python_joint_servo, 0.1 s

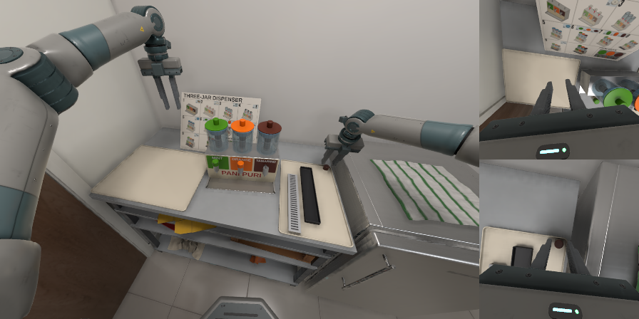R joints 95 52 -108 87 -98 66 -132, 719 -409 52, 25 -4 -97, -17 -99 0, 39. L joints 108 28 -94 54 -80 103 -148, 759 297 306, 0 0 -100, 11 -99 0, 34. Torso joints 630. Base. Head 2 42. Camera 140 2 581, 74 3 -67, 4 -100 0
right.servo_j([1.660, 0.902, -1.876, 1.522, -1.705, 1.154, -2.305])
right.gripper.move(0.039)
left.servo_j([1.887, 0.491, -1.639, 0.936, -1.394, 1.793, -2.578])
left.gripper.move(0.034)
torso.move(0.630)
base.move(0.000, 0.000, 0.000)
head.move(0.036, 0.734)

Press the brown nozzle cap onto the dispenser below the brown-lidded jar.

right.servo_j([1.658, 0.893, -1.874, 1.499, -1.678, 1.169, -2.327])
